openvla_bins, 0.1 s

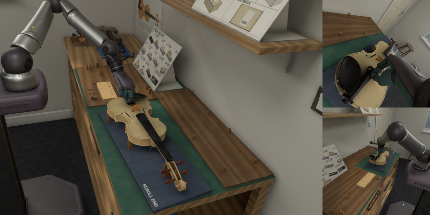R -155 -37 1283, -9 84 53, 68 44 -59, 0, tips 13 41 124, 22 45 123, 6 54 125, -10 41 58, -21 41 53. Base. Camera 775, 8 -85 -52

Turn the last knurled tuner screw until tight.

128 128 128 125 161 148 0 128 128 128 128 128 128 128 128 128 128 128 128 128 128 128 128 128 128
